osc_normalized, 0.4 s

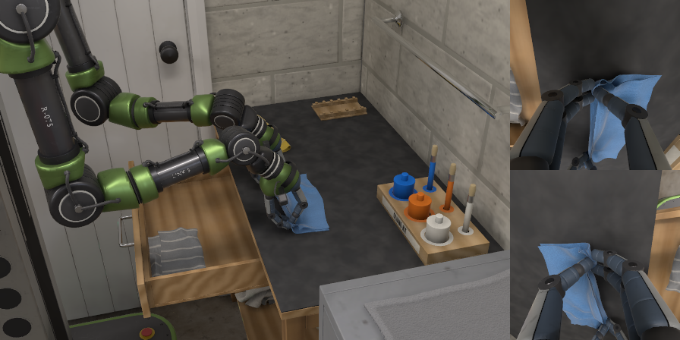R 532 -159 824, 13 0 -99, -99 7 -13, 0, tips 0 -10 145, 12 3 146, -12 2 146. L 535 24 821, 10 0 -99, 99 3 10, 0, tips 0 6 145, 12 -9 147, -12 -7 147. Base. Camera 252 -1226 1649, 17 83 -53, 97 -22 -5

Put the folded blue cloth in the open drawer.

[-0.242, 0.009, 0.021, 0.000, -0.032, 0.000, 1.00, 0.000, 0.000, 0.000, 0.000, 0.000, 0.000, 0.000, 0.000, 0.000, -0.239, 0.005, 0.027, 0.011, -0.071, -0.011, 1.00, 0.000, 0.000, 0.000, 0.000, 0.000, 0.000, 0.000, 0.000, 0.000, 0.000, 0.000, 0.000]
